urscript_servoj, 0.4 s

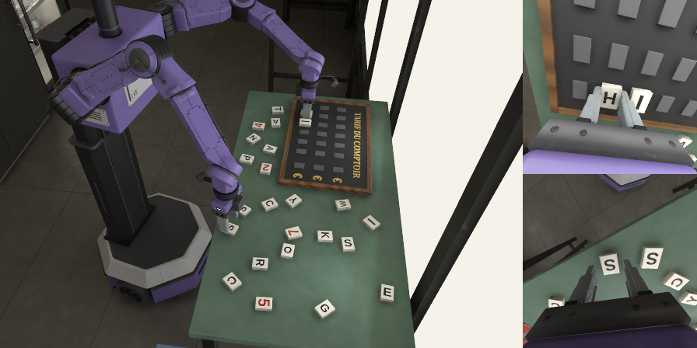R joints 130 -13 -13 96 42 -45 -7, 522 -266 863, 0 1 -100, 8 100 1, 48. L joints 96 45 63 74 77 83 13, 589 324 851, 0 0 -100, 20 -98 0, 32. Torso joints 741. Base. Camera 887 -997 1896, -24 66 -72, 94 35 1
servoj([2.2656, -0.2198, -0.2313, 1.6810, 0.7352, -0.7871, -0.1252]) # right
rq_move(125) # right
servoj([1.6796, 0.7915, 1.1041, 1.2887, 1.3418, 1.4492, 0.2275]) # left
rq_move(168) # left
set_torso([0.741])
set_base([0.000, 0.000, 0.0000])

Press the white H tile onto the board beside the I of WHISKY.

servoj([2.2565, -0.2220, -0.2337, 1.6649, 0.7350, -0.7990, -0.1138]) # right
servoj([1.6413, 0.7740, 1.1056, 1.2570, 1.3529, 1.4200, 0.2246]) # left
rq_move(195) # left
set_torso([0.740])
set_base([0.000, 0.000, -0.0003])
